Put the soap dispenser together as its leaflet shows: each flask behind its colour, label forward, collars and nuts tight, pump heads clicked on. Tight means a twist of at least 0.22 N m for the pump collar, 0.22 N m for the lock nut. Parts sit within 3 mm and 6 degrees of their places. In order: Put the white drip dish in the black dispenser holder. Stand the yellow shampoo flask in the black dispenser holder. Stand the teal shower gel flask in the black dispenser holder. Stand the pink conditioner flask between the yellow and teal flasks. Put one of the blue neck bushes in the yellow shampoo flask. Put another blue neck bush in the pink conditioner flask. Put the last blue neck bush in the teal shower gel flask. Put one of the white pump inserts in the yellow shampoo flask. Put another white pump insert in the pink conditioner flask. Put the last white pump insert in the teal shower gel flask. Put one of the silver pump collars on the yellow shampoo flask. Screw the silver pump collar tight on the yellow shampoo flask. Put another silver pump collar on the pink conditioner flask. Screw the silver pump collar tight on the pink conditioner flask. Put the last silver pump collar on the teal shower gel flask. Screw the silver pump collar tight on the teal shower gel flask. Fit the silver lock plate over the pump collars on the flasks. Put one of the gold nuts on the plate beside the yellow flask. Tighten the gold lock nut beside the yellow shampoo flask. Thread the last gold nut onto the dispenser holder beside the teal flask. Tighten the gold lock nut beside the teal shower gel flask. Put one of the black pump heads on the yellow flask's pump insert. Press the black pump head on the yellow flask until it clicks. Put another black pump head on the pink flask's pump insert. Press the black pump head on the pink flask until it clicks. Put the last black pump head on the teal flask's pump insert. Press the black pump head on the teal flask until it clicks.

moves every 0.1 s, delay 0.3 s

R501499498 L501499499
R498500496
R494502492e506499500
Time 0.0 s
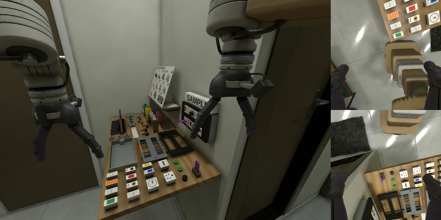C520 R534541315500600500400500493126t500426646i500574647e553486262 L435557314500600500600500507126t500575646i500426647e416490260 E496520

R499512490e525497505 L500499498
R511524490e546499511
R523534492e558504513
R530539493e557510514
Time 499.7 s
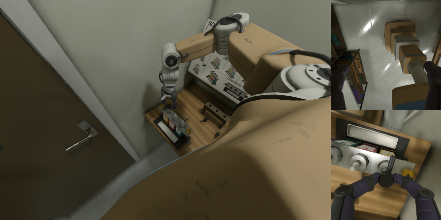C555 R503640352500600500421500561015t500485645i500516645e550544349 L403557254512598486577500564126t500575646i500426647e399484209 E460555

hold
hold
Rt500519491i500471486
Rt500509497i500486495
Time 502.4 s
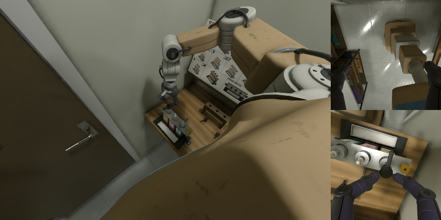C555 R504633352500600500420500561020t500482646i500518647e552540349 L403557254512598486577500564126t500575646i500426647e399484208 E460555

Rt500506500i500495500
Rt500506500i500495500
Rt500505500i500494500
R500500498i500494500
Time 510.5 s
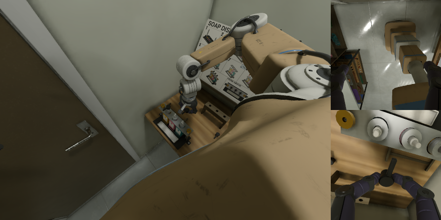C555 R527639344512598517419500559016t500484646i500517646e563544348 L403557254511598486577500564126t500575646i500426647e399484208 E460555

R484502493e478497498
R493503495e488502499
Re496500499
hold
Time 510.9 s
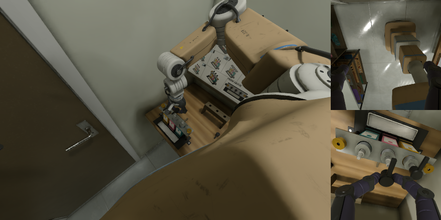C555 R513635340513598517418500558016t500484646i500517646e542536349 L403557254512598486577500564126t500575646i500426647e399484208 E460555

hold
hold
hold
hold
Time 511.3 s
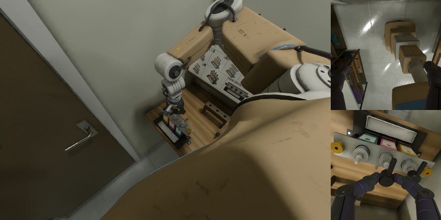C555 R513634340512598517418500558016t500484646i500517646e541535348 L403556254512598486577500564126t500575646i500426647e399484208 E460555

R501499499
hold
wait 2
R501500499t500521490i500469484
R501502498500501501500t500522489i500467482
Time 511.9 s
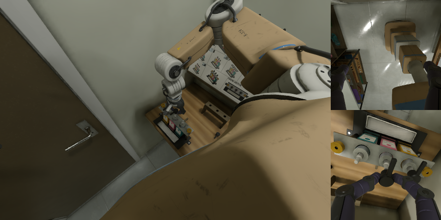C555 R513635340512598517418500558016t500484646i500517646e541535348 L403556254512598486577500564126t500575646i500426647e399484208 E460555

R500503498t500523489
R500503498500501501500i500467482
R500504498499501501500
R501504498499501501500
R501503498
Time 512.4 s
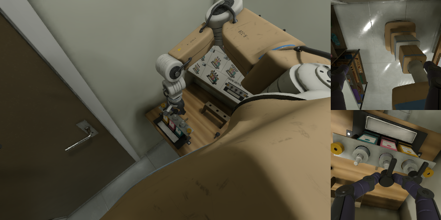C555 R513636340512598517419500559015t500485645i500517646e542536349 L403556254512598486577500564126t500575646i500426647e399484208 E460555

R500503499
R500504499
R500504498
R500503498
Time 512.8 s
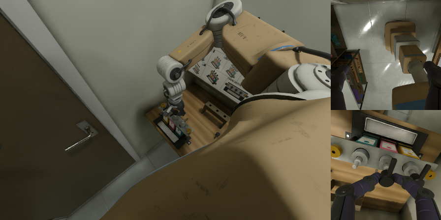C555 R513638339511598515420500560015t500485645i500517646e542537349 L403556254512598486577500564126t500575646i500426647e399484208 E460555

R500502499
hold
hold
R501499499
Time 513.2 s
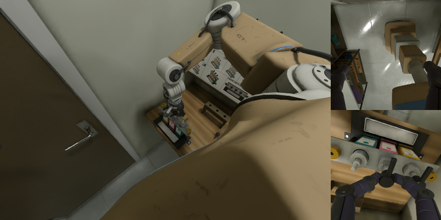C555 R513639340511598516420500560015t500485645i500516646e542539349 L403556254512598486577500564126t500575646i500426647e399484209 E460555

hold
R500499499
hold
hold
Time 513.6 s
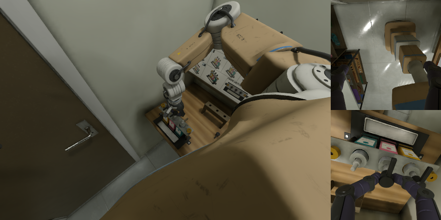C555 R513639340511598515420500560015t500485645i500516646e542538349 L403556254512598486577500564126t500575646i500426647e399484209 E460555

hold
Rt500517492i500475488
Rt500506498i500491497
Rt500499500i500501500
Rt500497500i500503500
Rt500495500i500504500
Rt500492500i500506500
hold
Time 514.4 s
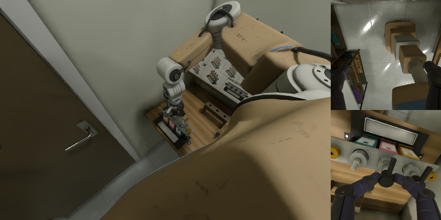C555 R513639340511598515420500559018t500483646i500518646e542538349 L403556254512598486577500564126t500575646i500426647e399484209 E460555

Rt500496500
R501497498
R501492498
R500486499499500501500
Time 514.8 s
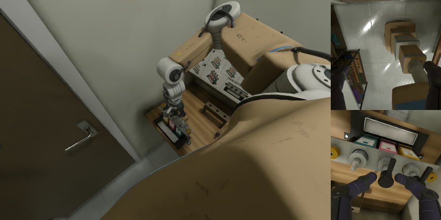C555 R513640340511598515420500559031t500476646i500523646e542539349 L403556254512598486577500564126t500575646i500426647e399484208 E460555

R501486500495500504500
R502488501491500506500
R501490501490500507500
R501492501492500506500
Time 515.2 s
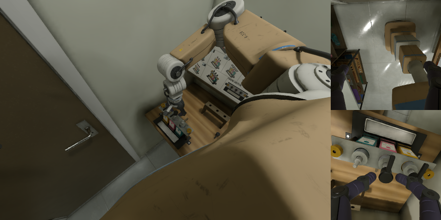C555 R513636339509599514420499559033t500475646i500524646e543537349 L403556254512598486577500564126t500575646i500426647e400484208 E460555

R501495500495500504500
R500497499
hold
hold
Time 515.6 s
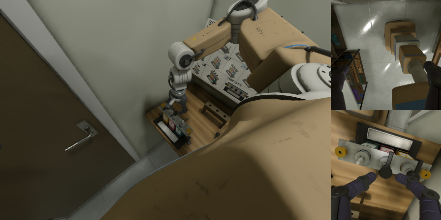C555 R513633340500600501420499559033t500475646i500524646e557535349 L403556254512598486577500564126t500575646i500426647e399484208 E460555

Rt500504500i500496500
hold
Rt500504500
Rt500504500i500496500
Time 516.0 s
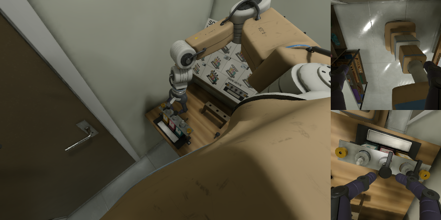C555 R513632340499600500420499559033t500475646i500524646e558535349 L403556254512598486577500564126t500575646i500426647e399484208 E460555

Rt500504500i500496500
Rt500504500
Rt500504500i500496500
Rt500504500i500496500
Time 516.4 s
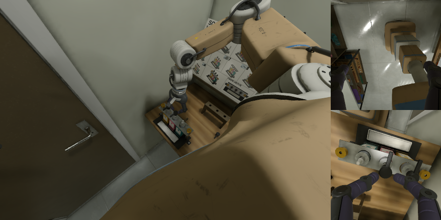C555 R513632340500600500420499559023t500481646i500520646e558535349 L403556254512598486577500564126t500575646i500426647e399484208 E460555

Rt500504500
Rt500504500i500496500
Rt500504500i500496500
Rt500504500
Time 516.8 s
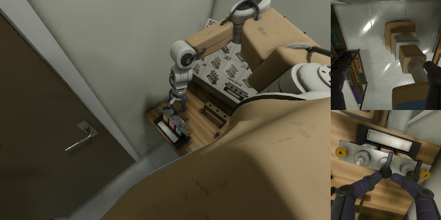C555 R513632340500600500420499559013t500486646i500515646e558535349 L403556254512598486577500564126t500575646i500426647e399484208 E460555

Rt500504500i500496500
Rt500504500i500496500
Rt500504500i500496500
Ri500496500
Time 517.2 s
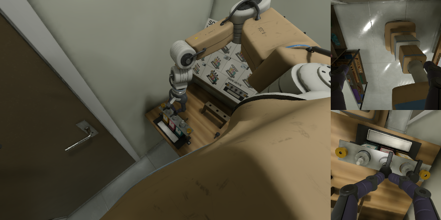C555 R513632340500600500420499559005t500490646i500511646e558535349 L403556254512598486577500564126t500575646i500426647e399484208 E460555

Rt500502500i500496500
R500501498t500502499i500497499
R500504498500500499500t500509496i500487494
R500505498t500504498i500495497
R500505499i500495498
